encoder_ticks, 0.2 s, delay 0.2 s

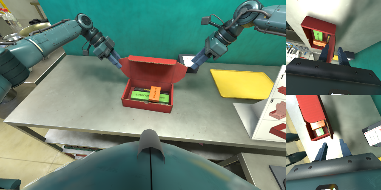R joints 107 46 -109 82 -58 66 -45, 554 -197 202, 11 44 -89, 96 -27 -1, 40. L joints 83 29 -80 53 117 -81 -74, 601 140 157, -5 -60 -80, 100 -8 -1, 30. Torso joints 393. Base. Head 3 49. Camera 107 4 498, 65 3 -76, 5 -100 0
3267,2571,805,2986,1386,2793,1537,40,2994,2381,1136,2650,3378,1131,1206,30,393,0,0,2048,2079,2607

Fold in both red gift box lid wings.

3247,2564,777,3026,1359,2714,1563,12,2992,2367,1138,2621,3378,1114,1167,16,394,0,0,2048,2079,2607
